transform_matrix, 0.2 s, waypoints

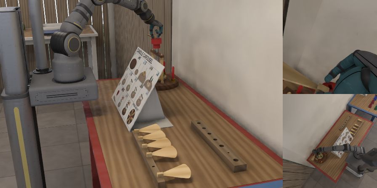R 565 363 282, 1 32 -95, 100 8 4, 13, tips 13 21 105, 13 56 105, 6 37 62. Base. Camera 52 -1425 594, 22 92 -34, 97 -24 -2
matrix: -0.084 0.996 0.012 0.565 0.945 0.076 0.318 0.363 0.316 0.038 -0.948 0.282; gripper: 0.013; thumb: 0.013 0.021 0.105; index: 0.013 0.056 0.105; middle: 0.006 0.037 0.062
base: 0.000 0.000 0.000

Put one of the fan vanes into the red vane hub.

matrix: -0.085 0.996 0.013 0.565 0.945 0.076 0.318 0.363 0.316 0.039 -0.948 0.282; gripper: 0.012; thumb: 0.012 0.021 0.105; index: 0.012 0.056 0.105
